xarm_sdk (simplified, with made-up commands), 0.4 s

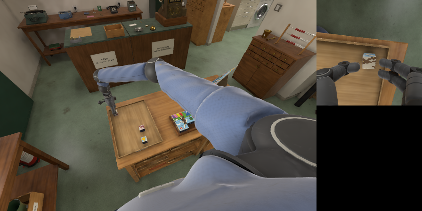R 910 -24 66, 0 0 -100, 100 -5 0, 44, tips 0 -34 159, 15 33 160, -15 33 160. Base. Head -28 50. Camera 128 -40 958, 56 -30 -77, -47 -88 0
arm.set_servo_cartesian([909.9, -23.9, 65.9, 179.9, 0.0, 87.1])
arm.set_gripper_position(247)
arm.move_thumb(0.0, -34.0, 158.9)
arm.move_index(15.2, 32.9, 159.9)
arm.move_middle(-15.2, 32.8, 160.0)
base.move(0.0, 0.0, 0.0)
head.move(-27.9, 50.1)

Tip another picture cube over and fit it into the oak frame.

arm.set_servo_cartesian([909.4, -24.4, 54.1, 179.9, 0.0, 87.4])
arm.move_thumb(0.0, -33.3, 159.2)
arm.move_index(15.2, 32.6, 159.8)
arm.move_middle(-15.2, 32.6, 159.9)
